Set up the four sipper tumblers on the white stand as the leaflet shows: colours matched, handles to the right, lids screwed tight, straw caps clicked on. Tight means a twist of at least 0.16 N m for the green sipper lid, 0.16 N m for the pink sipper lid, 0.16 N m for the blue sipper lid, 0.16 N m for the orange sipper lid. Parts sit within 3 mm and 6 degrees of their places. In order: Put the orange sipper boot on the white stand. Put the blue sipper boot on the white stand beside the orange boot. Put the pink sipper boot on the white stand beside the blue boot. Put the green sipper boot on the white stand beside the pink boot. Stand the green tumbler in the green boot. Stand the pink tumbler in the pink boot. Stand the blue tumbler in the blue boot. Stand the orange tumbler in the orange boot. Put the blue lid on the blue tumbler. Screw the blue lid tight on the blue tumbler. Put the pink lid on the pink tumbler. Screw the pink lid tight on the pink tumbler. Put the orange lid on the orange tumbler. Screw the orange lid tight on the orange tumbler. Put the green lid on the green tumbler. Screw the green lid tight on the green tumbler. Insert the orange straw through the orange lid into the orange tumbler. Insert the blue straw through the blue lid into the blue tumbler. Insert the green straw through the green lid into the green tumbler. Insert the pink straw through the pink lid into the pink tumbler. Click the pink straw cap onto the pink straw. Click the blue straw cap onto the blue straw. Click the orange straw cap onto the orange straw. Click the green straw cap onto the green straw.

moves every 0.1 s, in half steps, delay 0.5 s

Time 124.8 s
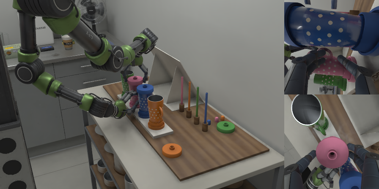C525 R483651619500598518600501498076t500454645i512547647m488547647e462592532 L485671604571486569510599510030t500524646i512477646m488477647e370618576

R495498497502622499500t500514499 Li500500501
R496498498502626499500
R496498498503624500500
R496498501503614500500
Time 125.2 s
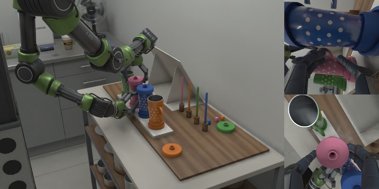C525 R484652619502599517599500487074t500456645i512546647m488547647e462593531 L485671604571486569510599510030t500524646i512477646m488477647e370618575

R496498501503596500500
R497498500502564499500
hold
hold
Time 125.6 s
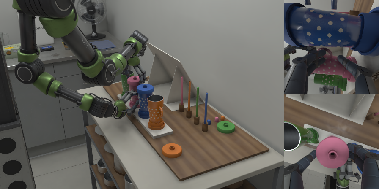C525 R484652619513599511568499427073t500456645i512546646m488547647e455602522 L485671604571486569510599510029t500524646i512477647m488477647e370618576

hold
R497498497
hold
R497498497500500500500
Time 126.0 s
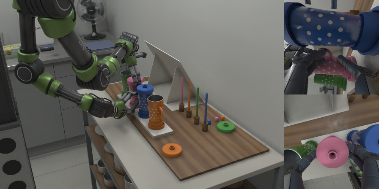C525 R483652619516599504525500403073t500456645i512546646m488547647e450605519 L485671604571486569510599510030t500524646i512477647m488477647e370618576

R497496497500494500500
R497494497500492500500
R499494496500492500500
L493498495
R500498497 L480498488i500501500
R499500498t500507500i500494500m500494500 L456496474
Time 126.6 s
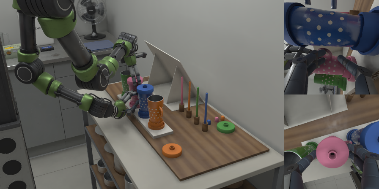C525 R484652620517598504523500403073t500456645i512546646m488547647e449606519 L485671604571486569510599510030t500524646i512477647m488477647e370618576

Rt500501500i500499500m500500501 L429492455500502500500
R499496498t500499500i500502500m500502500 L424480430500510497500
Rt500497500i500503500m500503500 L447462404501522494500
Rt500496500i500503500m500503500 L483450385502530493500
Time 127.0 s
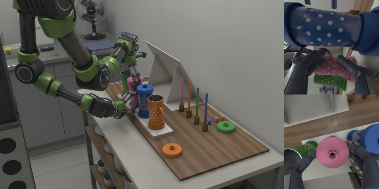C525 R483651620516599505527500404073t500456645i512546646m488547647e449606519 L485671604571486569510599510030t500524646i512477647m488477647e370618576

R500496497t500491500i500507500m500507500 L521448374502532493500
R501490494m500505500 L548458370501530494500
R501474494i500503500m500502499 L568470366500522497500
R513452487 L578488368500512500500
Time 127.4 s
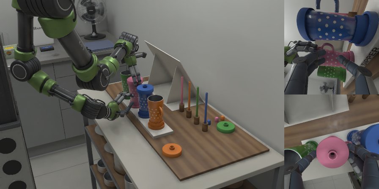C525 R483652620516599505527500404076t500454645i512547646m488548647e449606519 L476670598572486568510599509029t500524646i512477647m488477647e363616580

R535430474 L584504369500500503500
R566422454502502499500t500498500i500502500m500502500 L584522382499494506500
R592432429505502496500 L583538393501490507500
R607452407506502495500 L569546417
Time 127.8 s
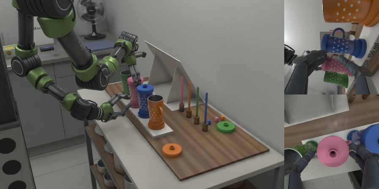C525 R483651620517599505527500404090t500447645i512553646m488554647e450605519 L476663579582484555515599508029t500524646i512477647m488477647e364616588

R611472393506504495500 L548546445501494504500
R605490382503506495500 L526536471500498503500
R599504377503510495500
R586518372503512495500
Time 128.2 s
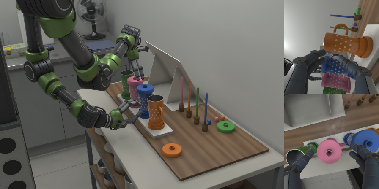C525 R488641617517598505527501404093t500444645i512554646m488554646e452605519 L490663558584484552515599507029t500524646i512477647m488477647e381620578

R577532367502516496500
R565544361499520498500
R555554359497526500500
R542562359497530503500
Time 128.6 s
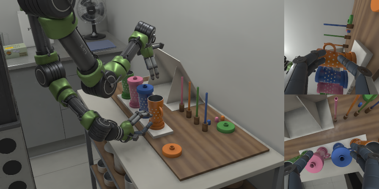C525 R507635600519598509525504403095t500443645i512556647m488555647e456609509 L500670547582486555512599508029t500524646i512477647m488477647e396619565

R531570361495532504500
R519576363494534505500
R508580364494534505500
R498584365495532507500
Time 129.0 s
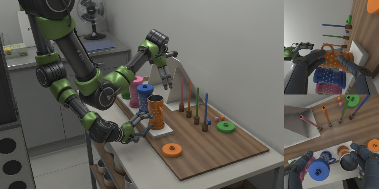C525 R521640579522597508517505402095t500443645i512556647m488555647e455614497 L500671546582486555511599508029t500524646i512477647m488477647e396619564

R487588368497528505500
R478588373495520504500
R473588382
R472578404
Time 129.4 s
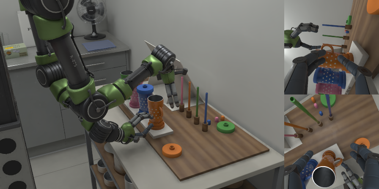C525 R527651555521598503499503400095t500443645i512556647m488555647e449618485 L500671546582486555511599508029t500524646i512477647m488477647e396619564

R476564429
R484542459
R491522479
R495508494500500500500
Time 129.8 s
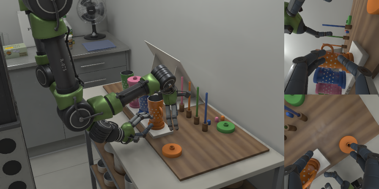C525 R526666533517598498483501402095t500443645i512556647m488555647e438620475 L500671546582486555511599508029t500524646i512477647m488477647e396619564

hold
hold
hold
hold
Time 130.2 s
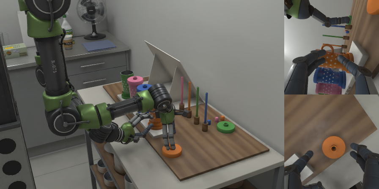C525 R523677519517599497481500402095t500443645i512556647m488555647e430620471 L500671546582486555511599508029t500524646i512477647m488477647e396619564

hold
R497498503 L496500501
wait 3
R498508501
R498518501t500505500i500496500m500496500
